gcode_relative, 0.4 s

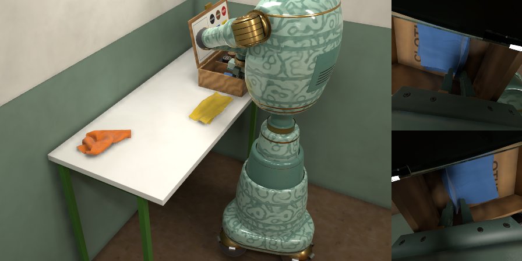R 373 -189 42, 17 5 -99, 95 25 17, 18. L 344 -95 42, 17 4 -99, -95 -26 -17, 18. Base. Camera -821 1414 1075, 57 -59 -57, -72 -69 0

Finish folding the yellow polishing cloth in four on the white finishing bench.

T1 G91 G1 X-1.1 Y-0.5 Z4.1 A-0.2 B0.8 C0.2 S18.1
T2 G91 G1 X-1.6 Y0.0 Z3.7 A0.1 B0.8 C0.0 S17.6
